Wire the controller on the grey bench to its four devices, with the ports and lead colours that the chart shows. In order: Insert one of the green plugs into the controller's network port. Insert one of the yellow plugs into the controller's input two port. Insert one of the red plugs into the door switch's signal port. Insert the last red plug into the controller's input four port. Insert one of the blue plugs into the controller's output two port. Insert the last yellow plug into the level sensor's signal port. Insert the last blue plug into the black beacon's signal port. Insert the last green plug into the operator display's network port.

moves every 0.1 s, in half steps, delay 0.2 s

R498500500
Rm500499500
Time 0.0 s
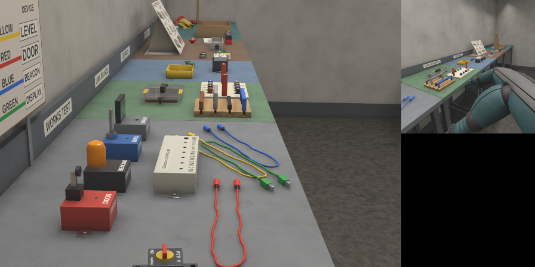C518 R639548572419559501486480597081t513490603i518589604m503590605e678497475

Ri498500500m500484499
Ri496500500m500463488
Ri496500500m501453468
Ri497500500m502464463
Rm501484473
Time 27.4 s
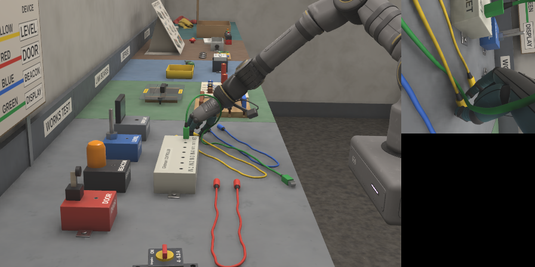C518 R499606588476586544412499453003t512529605i513552606m505537562e588516556

Rt502522491i504477490m500500497
Rt504528488i506472487
Rm500500497
Rm500500497
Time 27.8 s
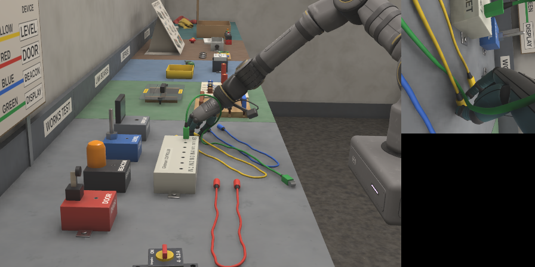C518 R499606588476586544412499453000t512531604i514551606m505537560e588516556

hold
Rm500500497
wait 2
R502480500m500500498
R506454501499500498500
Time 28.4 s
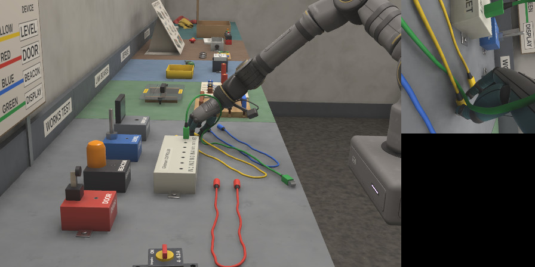C518 R499606588476587544412499453000t512531605i513551606m505537556e588516556

R522416501487504493500t503523490i505475489m500500498
R545392501475508485500t502516494i503482493m500501498
R578386501464514481500t502513496i503485495
R604394497456518479500t502516494i503483493
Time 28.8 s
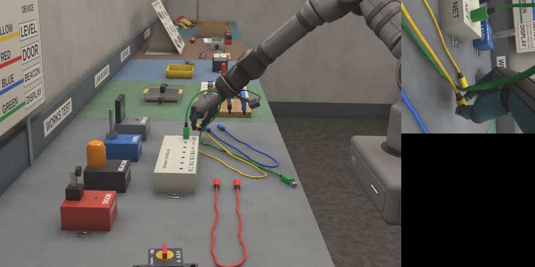C518 R502596588479590539411500454001t512530605i513551606m506537553e588507549

R613406475450518477500t502519493i503480492e541434444
R604414445448520477500t503522491i504478491e543442445
R574428409446518476500t504524490i501476489
R544440381444520478500t508525488i496476487
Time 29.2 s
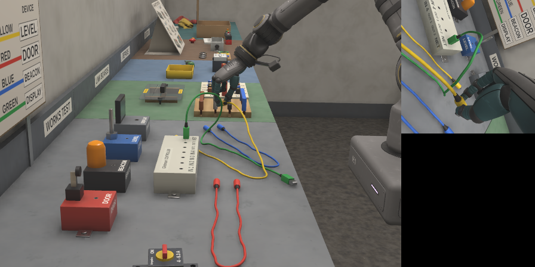C518 R520579584493598516407499463000t509532604i522548606m506538553e593495539

R511452363441520479500t511526488i503473486
R490462357439520481500t512526488
R470470356438520483500i504474487
R455478359440518485500
